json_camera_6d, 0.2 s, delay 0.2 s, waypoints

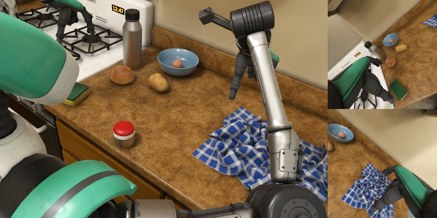R 194 -59 713, -7 78 62, 61 -46 64, 96, tips 15 -12 123, 23 106 124, 6 106 125, -10 40 66, -21 39 60. L -262 -217 870, -6 78 62, -61 46 -64, 96, tips 15 12 123, 23 -106 124, 6 -106 125, -10 -40 72, -21 -37 70. Camera 635, 7 -78 -62
{"right": {"position": [0.194, -0.059, 0.713], "rotation": [-0.787, -0.423, 0.449, 0.613, -0.458, 0.644], "gripper": 0.096, "thumb": [0.015, -0.012, 0.123], "index": [0.023, 0.106, 0.124], "middle": [0.006, 0.106, 0.125], "ring": [-0.010, 0.040, 0.066], "little": [-0.021, 0.039, 0.060]}, "left": {"position": [-0.262, -0.217, 0.870], "rotation": [0.788, 0.422, -0.448, -0.612, 0.460, -0.643], "gripper": 0.096, "thumb": [0.015, 0.012, 0.123], "index": [0.023, -0.106, 0.124], "middle": [0.006, -0.106, 0.125], "ring": [-0.010, -0.040, 0.072], "little": [-0.021, -0.037, 0.070]}}

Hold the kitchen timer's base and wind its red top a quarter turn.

{"right": {"position": [0.187, -0.059, 0.715], "rotation": [-0.787, -0.423, 0.449, 0.613, -0.458, 0.644], "gripper": 0.093, "thumb": [0.015, -0.007, 0.124], "index": [0.023, 0.098, 0.125], "middle": [0.006, 0.101, 0.125], "ring": [-0.010, 0.040, 0.066], "little": [-0.020, 0.038, 0.060]}, "left": {"position": [-0.258, -0.214, 0.867], "rotation": [0.788, 0.421, -0.448, -0.612, 0.461, -0.643], "gripper": 0.089, "thumb": [0.015, 0.004, 0.124], "index": [0.024, -0.098, 0.125], "middle": [0.006, -0.097, 0.125], "ring": [-0.010, -0.041, 0.066], "little": [-0.021, -0.039, 0.060]}}
